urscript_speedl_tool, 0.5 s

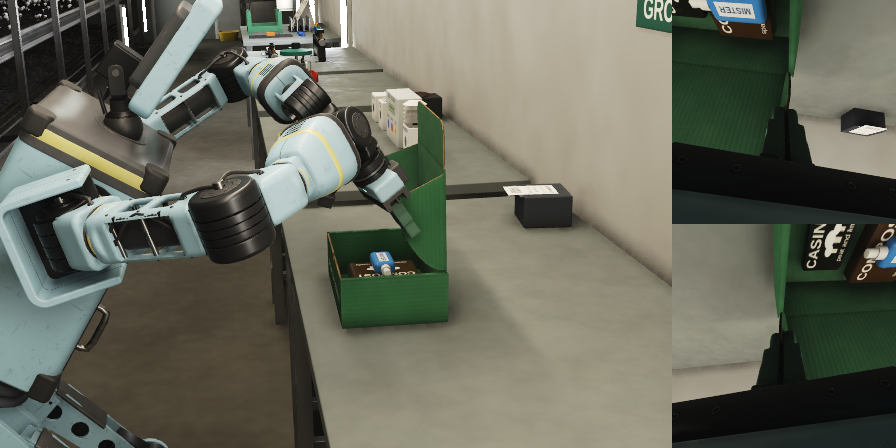R 110 459 1493, 52 83 18, -34 1 94, 2. L 79 441 1776, 68 73 -7, 10 0 100, 2. Base. Camera 635, -1 29 96, 100 3 0

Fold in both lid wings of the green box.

speedl(in_tool([0.059, 0.045, 0.016, 0.31, -0.56, 0.42]), a=5) # right
rq_move(254) # right
speedl(in_tool([0.067, -0.044, 0.005, -0.38, -0.57, -0.38]), a=5) # left
rq_move(255) # left
set_base([0.000, 0.000, 0.000])
